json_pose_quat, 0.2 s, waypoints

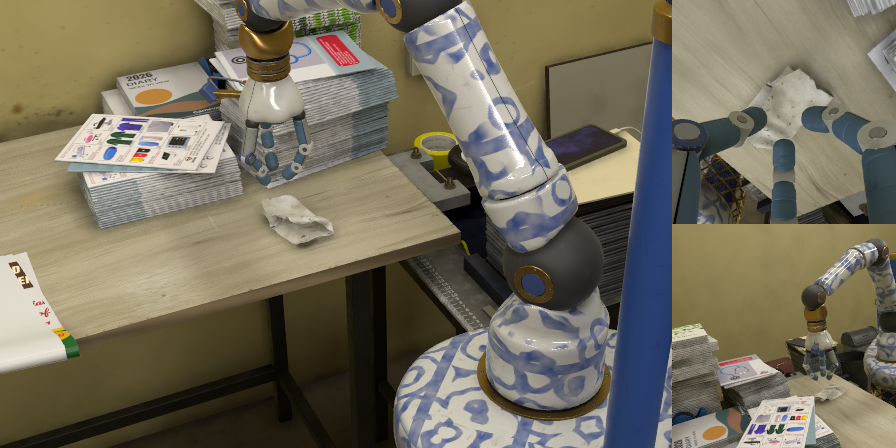R 498 -203 851, -1 1 -100, -36 -93 0, 26, tips 0 -23 147, 20 12 147, -13 8 147. Camera -121 1049 1648, 33 -77 -54, -93 -37 -4
{"arm": {"position": [0.498, -0.203, 0.851], "rotation": [0.003, -0.983, 0.181, 0.004], "gripper": 0.026, "thumb": [0.000, -0.023, 0.147], "index": [0.020, 0.012, 0.147], "middle": [-0.013, 0.008, 0.147]}}

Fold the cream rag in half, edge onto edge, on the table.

{"arm": {"position": [0.493, -0.202, 0.845], "rotation": [0.002, -0.995, 0.099, 0.004], "index": [0.021, 0.012, 0.147]}}
